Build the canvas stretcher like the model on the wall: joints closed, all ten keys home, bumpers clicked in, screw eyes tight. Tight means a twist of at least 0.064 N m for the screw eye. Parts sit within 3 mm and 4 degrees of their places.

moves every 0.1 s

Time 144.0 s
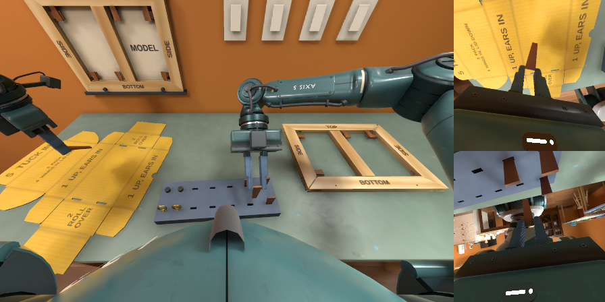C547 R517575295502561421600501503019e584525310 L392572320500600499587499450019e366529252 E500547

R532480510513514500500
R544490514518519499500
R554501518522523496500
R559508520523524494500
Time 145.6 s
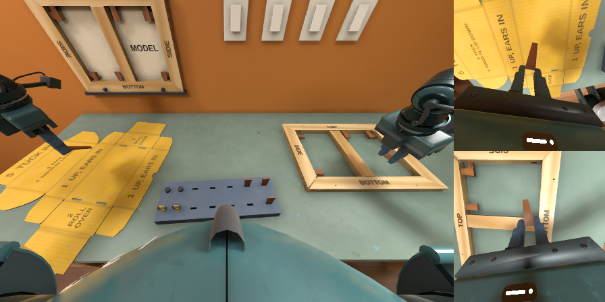C547 R617583323538592509522500403019e633531253 L392572320500600499587499450019e366529252 E500547

R554520510503520480500
R538529507501514485500
R521531504500507491500
R508527502500503496500
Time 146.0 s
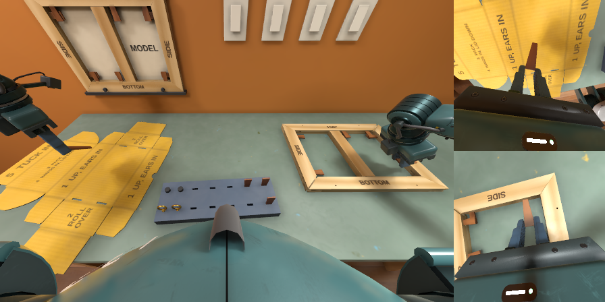C547 R634592326557582501501500400019e631531259 L392572320500600499587499450019e366529252 E500547

R501517500
R500507500
hold
hold
hold
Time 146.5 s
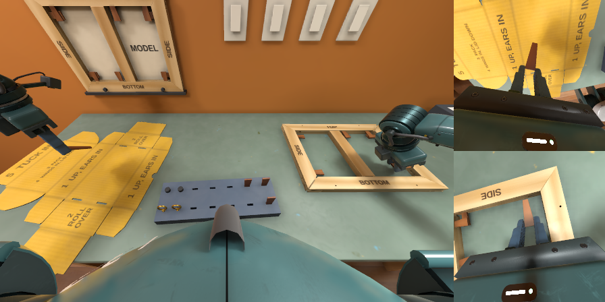C547 R635598326559581500500500400019e631531260 L392572320500600499587499450019e366529252 E500547

R502505495499501500509e502507496
R503510491498501501500e502509495
R505512492e502508495
R505510498
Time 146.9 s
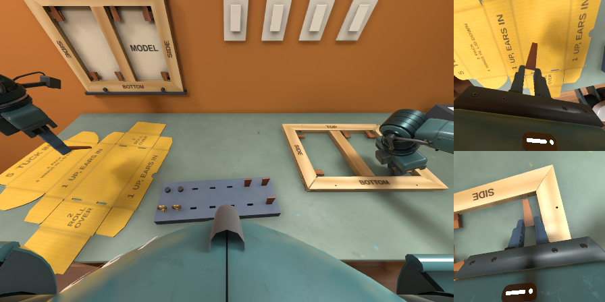C547 R636600324558581498499499400020e632534258 L392572320500600499587499450019e366529252 E500547

R506507499500501500509
R507503500
R508501500
R508501499
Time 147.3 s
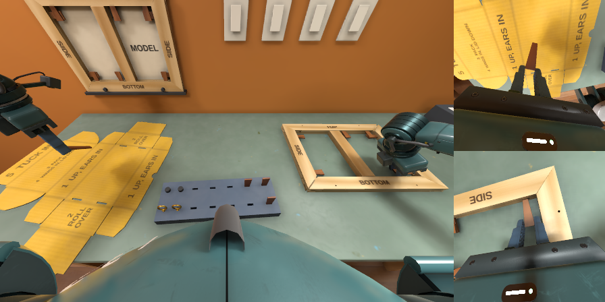C547 R639602324558582498498499400020e632535258 L392572320500600499587499450019e366529252 E500547

R505501499
hold
hold
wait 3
R505501500
